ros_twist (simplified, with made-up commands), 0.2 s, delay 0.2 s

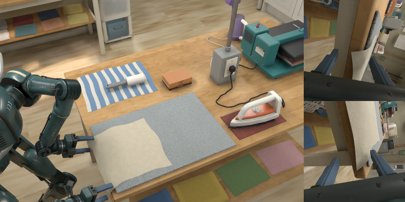R 569 -21 -19, 49 79 -37, 27 27 92, 70. L 380 172 -15, 65 66 -38, 27 26 93, 70. Camera 990 -558 1129, -27 67 -69, 94 35 -2

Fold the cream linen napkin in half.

right_twist: {linear: {x: 0.000, y: 0.001, z: 0.000}, angular: {x: 0.00, y: 0.00, z: 0.00}}
right_gripper: {position: 0.070}
left_twist: {linear: {x: 0.000, y: 0.001, z: 0.000}, angular: {x: 0.00, y: 0.00, z: 0.00}}
left_gripper: {position: 0.070}
